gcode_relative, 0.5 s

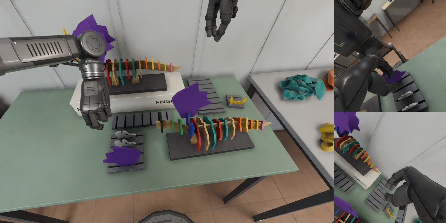R 501 -203 1222, 6 1 -100, 98 18 6, 13, tips 15 33 124, 23 61 126, 6 61 126, -10 41 66, -22 39 60. L 409 161 1008, -6 0 -100, 100 -1 -6, 17, tips 15 -30 124, 24 -62 126, 7 -62 125, -10 -40 66, -21 -39 59. Base. Head -8 47. Camera 84 -12 1401, 65 -9 -75, -14 -99 0

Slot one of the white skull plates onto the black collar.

T1 G91 G1 X0.0 Y0.0 Z0.0 A0.0 B0.0 C0.0 S12.1
T2 G91 G1 X7.1 Y-21.4 Z-44.1 A0.0 B0.0 C0.0 S11.3
T2 M100 (thumb) 0.1 -1.4 0.0
T2 M100 (index) -0.1 1.1 0.1
T2 M100 (middle) -0.1 1.4 0.2
T2 M100 (ring) -0.6 -0.4 0.9
T2 M100 (little) 0.6 0.3 1.2
